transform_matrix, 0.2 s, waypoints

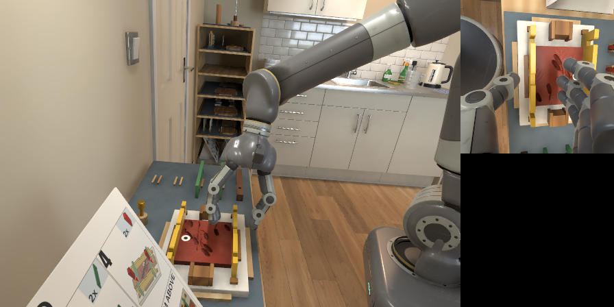R 463 94 116, 3 37 -93, 95 28 14, 60, tips 0 -41 181, 30 48 184, 0 42 184, -30 48 184. Base. Camera 327 604 488, 28 -87 -40, -94 -34 8
matrix: -0.315 0.949 0.030 0.463 0.884 0.282 0.373 0.094 0.345 0.144 -0.927 0.116; gripper: 0.060; thumb: 0.000 -0.041 0.181; index: 0.030 0.048 0.184; middle: 0.000 0.042 0.184; ring: -0.030 0.048 0.184
base: 0.000 0.000 0.000

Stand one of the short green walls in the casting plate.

gripper: 0.152; thumb: 0.000 -0.092 0.176; index: 0.030 0.116 0.164; middle: 0.000 0.086 0.179; ring: -0.030 0.116 0.164
